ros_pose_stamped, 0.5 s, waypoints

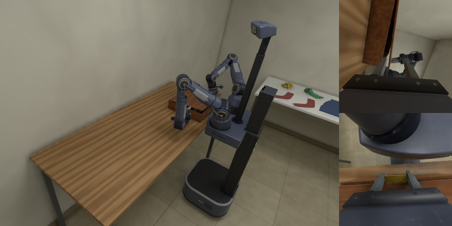R 230 -136 128, -38 0 -93, -1 100 0, 60. L 316 168 139, 18 -98 -4, 17 -1 99, 50. Base. Camera -248 1440 1006, 42 -72 -55, -82 -56 11
right_pose: {position: {x: 0.2295, y: -0.1360, z: 0.1279}, orientation: {x: 0.004, y: -0.981, z: -0.001, w: 0.193}}
right_gripper: {position: 0.0600}
left_pose: {position: {x: 0.3162, y: 0.1684, z: 0.1394}, orientation: {x: 0.709, y: 0.126, z: 0.005, w: 0.694}}
left_gripper: {position: 0.0502}
base: {forward: 0.0000, left: 0.0000, turn_left: 0.000}

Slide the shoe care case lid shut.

right_pose: {position: {x: 0.2278, y: -0.1367, z: 0.1152}, orientation: {x: 0.009, y: -0.984, z: 0.000, w: 0.176}}
right_gripper: {position: 0.0551}
left_pose: {position: {x: 0.3161, y: 0.1682, z: 0.1394}, orientation: {x: 0.709, y: 0.126, z: 0.005, w: 0.694}}
base: {forward: 0.0000, left: -0.0002, turn_left: 0.000}
